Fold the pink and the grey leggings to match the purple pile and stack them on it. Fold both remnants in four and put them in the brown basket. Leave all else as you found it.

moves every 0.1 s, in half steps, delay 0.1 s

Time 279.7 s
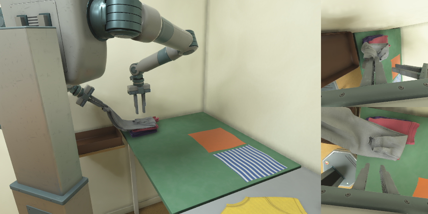C519 R469613557500600500591500542032e536509516 L412608568570564532558423527004e331589472

R596480436e585476438
R601482436e584476432
R602484437e583478426
R605486437e582476421
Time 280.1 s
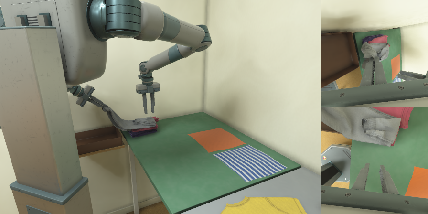C519 R484610548500600500591500542032e550504505 L412607568570564532558423527004e330589472

R605490437e577480417
R603492440e574478415
R595494445
R581496454
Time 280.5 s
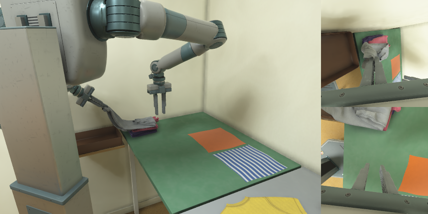C519 R500609538500600500591500542032e562501492 L412607568570564532558423527004e330589472

R563496466
R538498478
R518498488
hold
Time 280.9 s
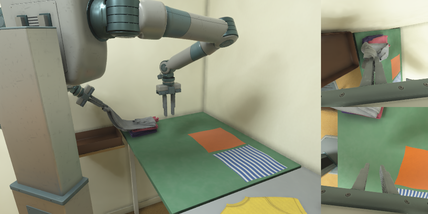C519 R510608533500600500591500542032e567500485 L412607567570564532558423527004e331589472

hold
hold
hold
hold
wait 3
